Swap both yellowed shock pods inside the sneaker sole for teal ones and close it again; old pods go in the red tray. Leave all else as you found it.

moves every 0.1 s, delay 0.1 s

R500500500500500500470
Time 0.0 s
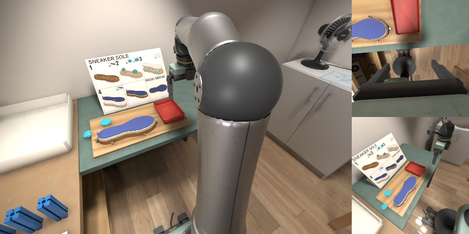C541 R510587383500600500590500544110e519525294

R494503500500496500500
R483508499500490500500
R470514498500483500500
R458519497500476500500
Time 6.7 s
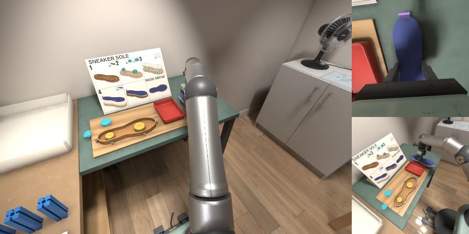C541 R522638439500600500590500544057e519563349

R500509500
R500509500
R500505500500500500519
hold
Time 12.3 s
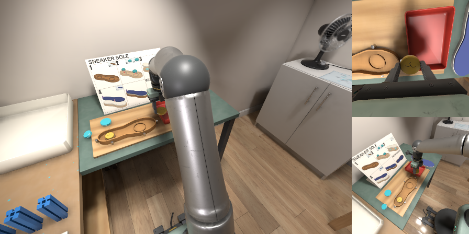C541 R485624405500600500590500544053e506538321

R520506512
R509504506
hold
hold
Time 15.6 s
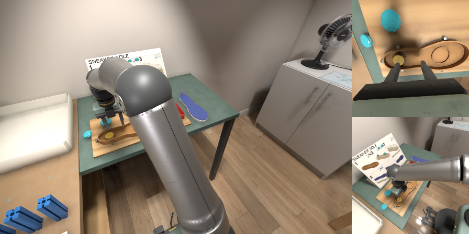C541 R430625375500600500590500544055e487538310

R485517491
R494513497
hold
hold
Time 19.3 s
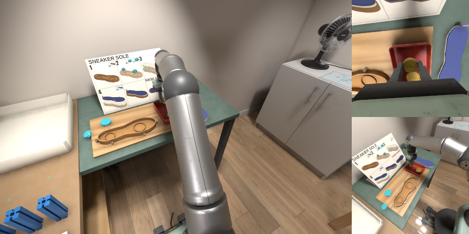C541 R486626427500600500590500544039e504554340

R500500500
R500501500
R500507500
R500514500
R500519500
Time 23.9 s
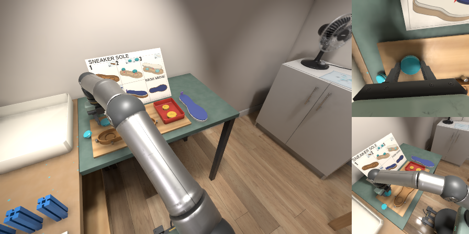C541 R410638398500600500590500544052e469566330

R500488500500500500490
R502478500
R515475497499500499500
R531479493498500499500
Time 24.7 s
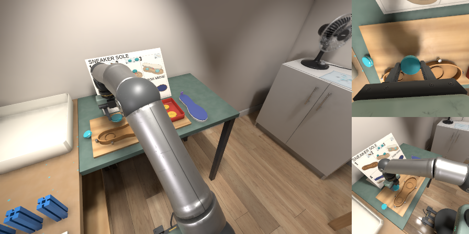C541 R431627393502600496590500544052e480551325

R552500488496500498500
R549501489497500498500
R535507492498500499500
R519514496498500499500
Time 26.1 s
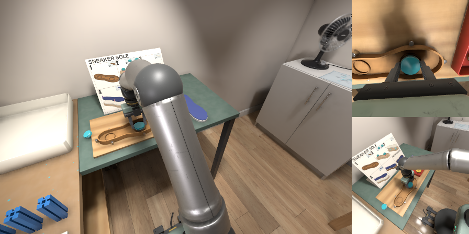C541 R456636388504599490590500544052e493542320

R500503500508500503514
R500502499505500502500
R500501500502500501500
hold
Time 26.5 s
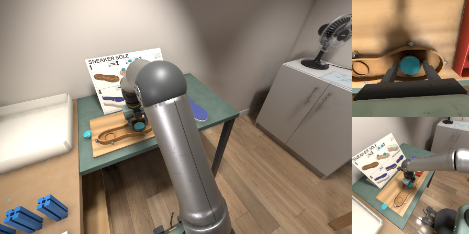C541 R455637388501600500590500544066e494539317

hold
hold
R500489500
R498479499500501500500
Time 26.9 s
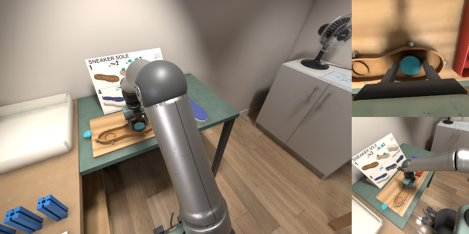C541 R456637388500600500590500544066e494539317

R487478498502509499500
R476485497505518498490
R468492496507523498500
R466498496507526498500
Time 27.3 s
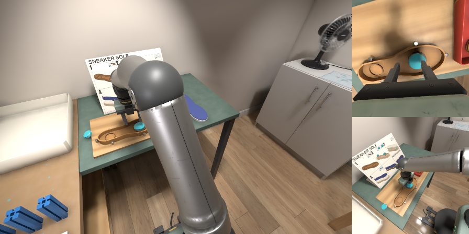C541 R448628387502600505596496527056e492537313

R464501495507527497500
R464501494508527497500
R464501494508527497500
R465501495508527497500
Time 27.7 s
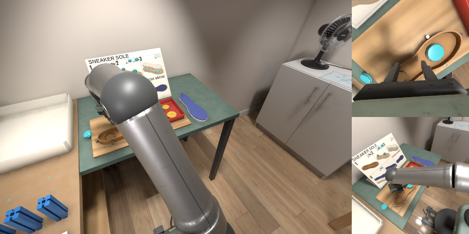C541 R432628385511598514599492485056e481541309

R464501495508527498500e464520492
R464501494508527498500e464524493
R465501494508527497500
R466501494508527497500
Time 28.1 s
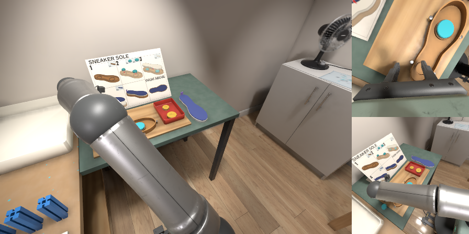C541 R417629382522596519583492445056e465550306

R465501494508527498500
R466501494508526498500
R471502495507522498500
R478502496505517498500
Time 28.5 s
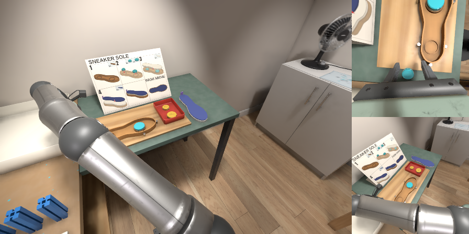C541 R402629379533592519555498416056e451567308

R489501498502509499500
hold
hold
R500500500500500500500
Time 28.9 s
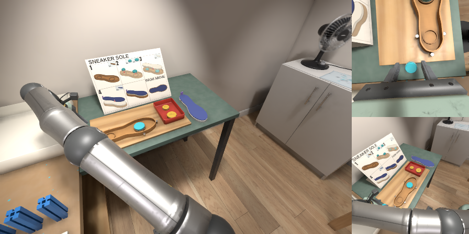C541 R397629378536591518545500411056e446578311

hold
R500501500
R499507500
R497512499
R495516498
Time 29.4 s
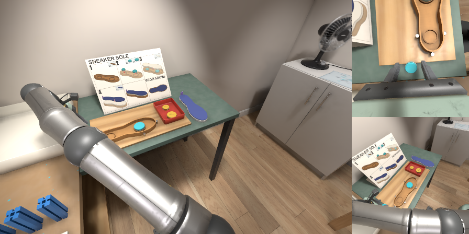C541 R397630378537591518545500410056e446578311

R495517498
R496517498
R497514498
R498507499
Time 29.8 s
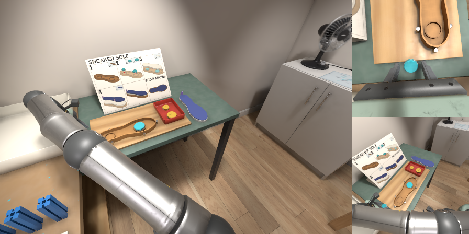C541 R395639377537591518545500410056e444582311

R499502499
R500500500500500500460
R500500500500500500460
R500500500500500500460
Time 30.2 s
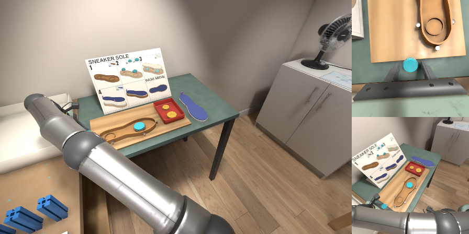C541 R395640377537591518545500411048e444582311

R500500500500500500490
R500498500500500500490
R504488502500500500490
R507478504
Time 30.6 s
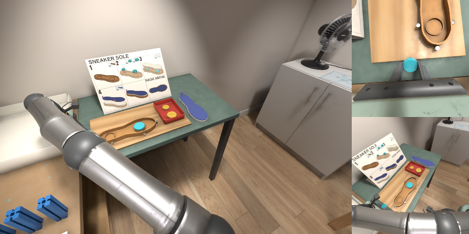C541 R395639377537591518545500411038e444582311

R508476504499498501500
R508480502498494501500
R509485501496489501500
R509490500494485502500
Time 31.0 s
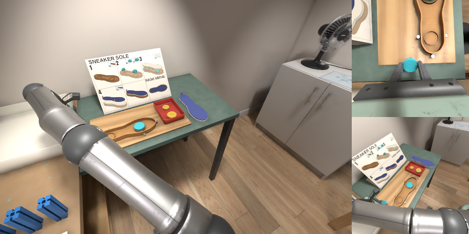C541 R398629379534592518550498414038e447575310

R510495499493483502500
R511497498494482502500
R511499498494483502500
R512499497493483502500
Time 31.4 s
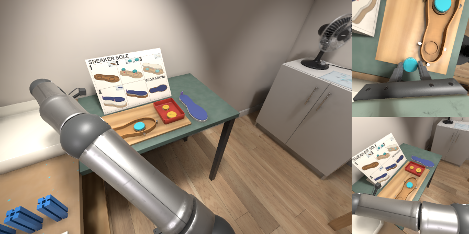C541 R403627378527595517571492430038e453564308

R512500497493483502500
R511500497493483503500
R511500497493482503500
R512500497494483502500
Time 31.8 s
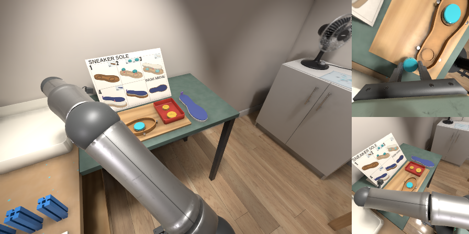C541 R409627377518598512589489456038e462554307

R511500496494483502500
R511500496493483502500
R512500497493483502500
R512500497493483502500
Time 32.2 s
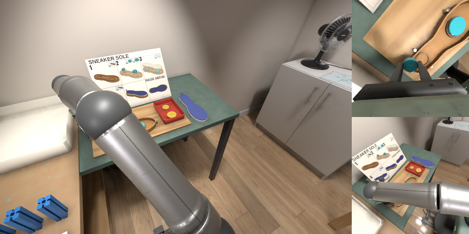C541 R413627375513599508597489479038e467550308

R512500496493483502500
R512500496493483502500
R512500496493483503500
R512501496493483503500
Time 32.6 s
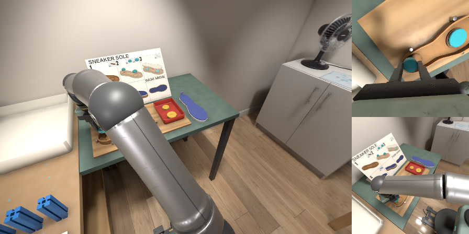C541 R419628374509600500599491507038e473546310

R511503497494483502500
R510506497494483502500
R506509497493483502500
R503510498494484502500
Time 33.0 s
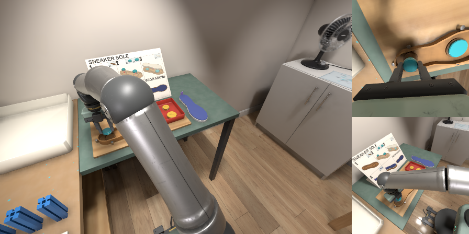C541 R423629372506600492594497533038e478544313

R501507499496491501500
hold
R500500500500500500500
hold
R500501500
R500508500
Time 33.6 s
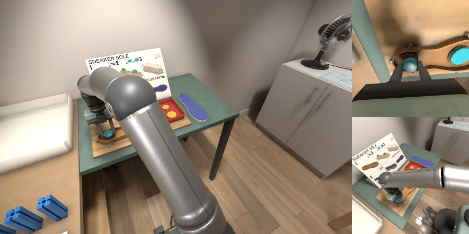C541 R424632372506599488590500544038e479546316

R500514501
R499512502502500501500
R499506502504500502500
R500503501507500503500
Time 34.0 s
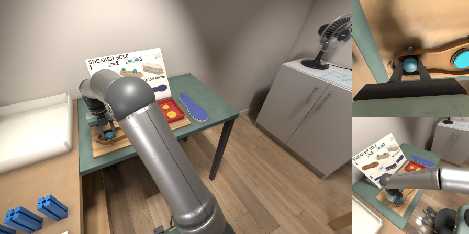C541 R424636372505599489590500544038e478546316

R500502500509500504514
R500502499506499503500
hold
hold
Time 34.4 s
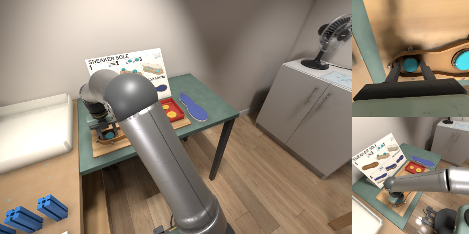C541 R424637372500600500590500544052e480543312

hold
hold
R500488500
R502476502
R512471508
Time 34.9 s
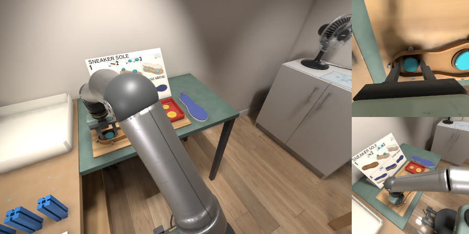C541 R424635372500600499589500545052e481542312

R524475516501500500528
R536485524
R543495529
R545500531
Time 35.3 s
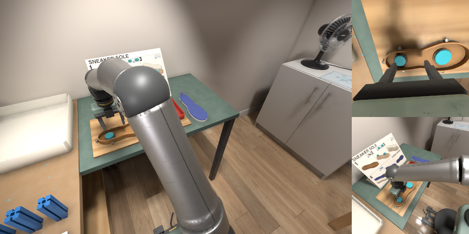C541 R433625379500600501589500545080e487539311

R545500530
R546500530
R546500530
R545500530
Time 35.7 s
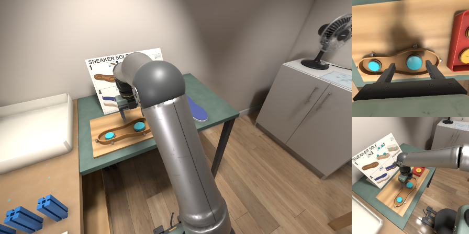C541 R453625392500600500589500545080e494538316

R545500530
R545500531
R545500531
R545500531
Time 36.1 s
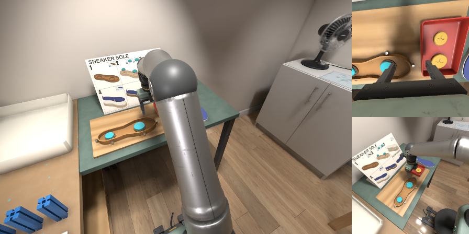C541 R473625406500600500589500545080e500541323

R545500530
R545500530
R545500530
R546501531
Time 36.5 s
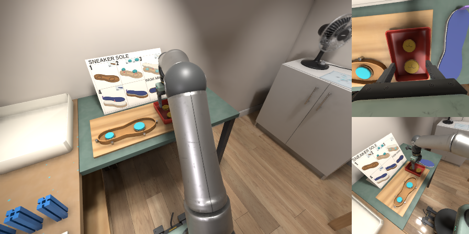C541 R493625420500600500589500545080e507546332

R546501530
R544502529
R541504528
R529511520
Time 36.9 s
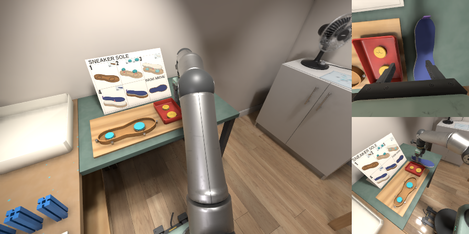C541 R514625433500600500589500545080e515555343

R514517510
R504512503
hold
hold
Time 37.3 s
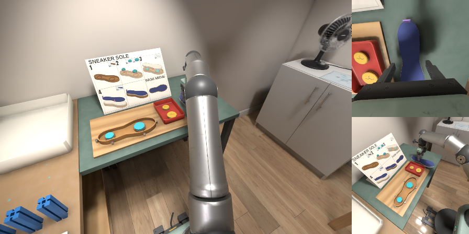C541 R522630439500600500589500545080e519562349

hold
R500507501
R500514501
R500519500
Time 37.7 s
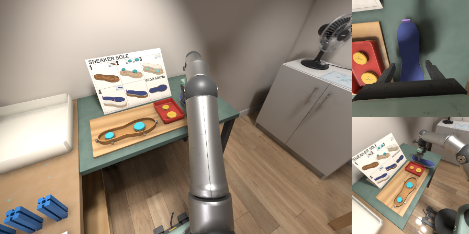C541 R522631439500600501589500545080e519562349

R500519500
R499517500
R499514500
R500508500
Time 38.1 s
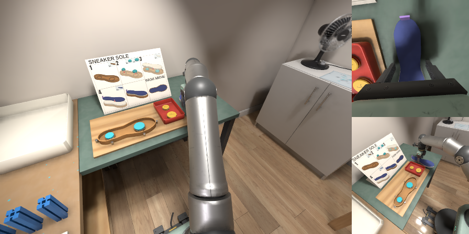C541 R522640439500600500589500545080e519564350

hold
hold
R500500500500500500460
R500500500500500500460
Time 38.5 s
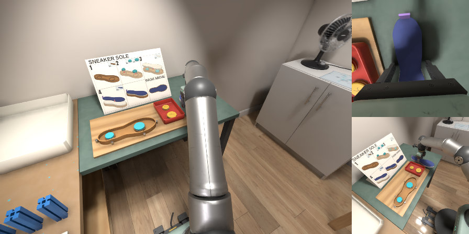C541 R522642439500600500589500545080e519564350

R500500500500500500460
R500500500500500500490
R500498500500500500490
R500488500500500500490
R500475500
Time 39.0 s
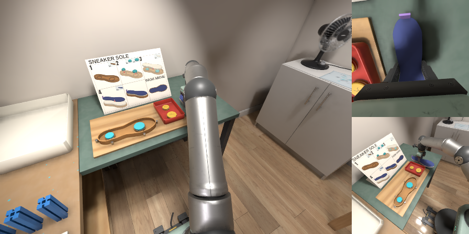C541 R522641439500600500589500545057e519564350

R499464499
R496460497499499500500
R485469490499493500500
R474482482500486500500
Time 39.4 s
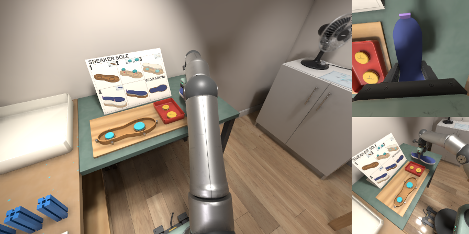C541 R520626438500600500589500547057e518559347

R468492477500483501500
R467497476500483501500
R465500477500482501500
R465500476500482500500
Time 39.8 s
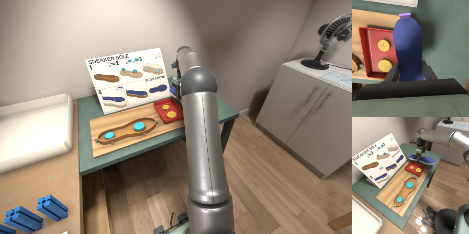C541 R506622428499600501574500568057e514549337

R466500476500482500500
R466499476500482501500
R466500476500482501500
R466500476500483500500e489490485
